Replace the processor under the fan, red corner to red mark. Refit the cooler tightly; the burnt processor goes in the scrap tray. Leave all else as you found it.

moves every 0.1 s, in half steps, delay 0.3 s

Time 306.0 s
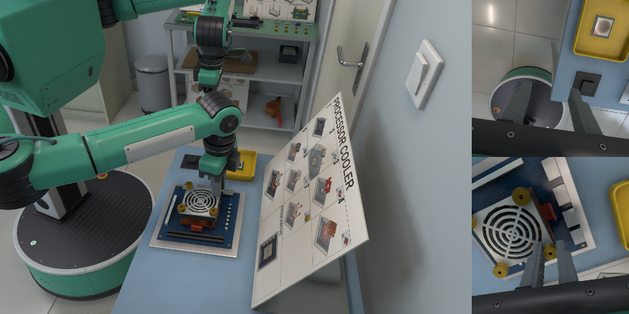C541 R495654394500600500540500592016e412601354 L489637459500600499488499401049e491579553

R500498500499552498500
R500498500499540498500
R500498500499528498500
R500498500500520500500
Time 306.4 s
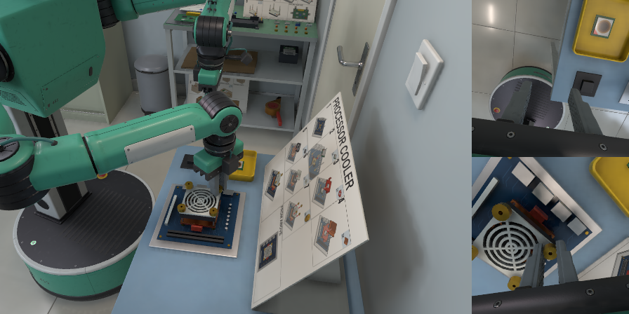C541 R495654394500600500572500570016e412602354 L489637459500600499488499401049e491579553

R498498501500496500500
hold
hold
hold
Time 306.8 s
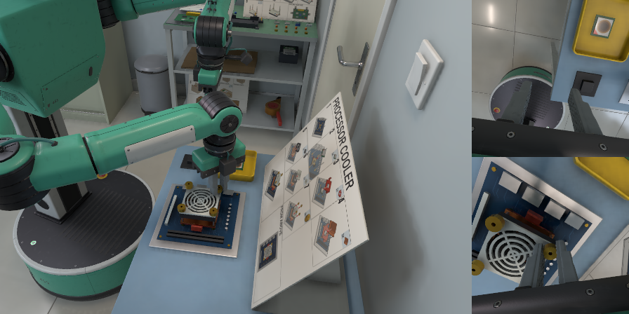C541 R495654394499600500583500556016e413602354 L489637459500600499488499401049e491579553

hold
R498498501500500500524
hold
hold
hold
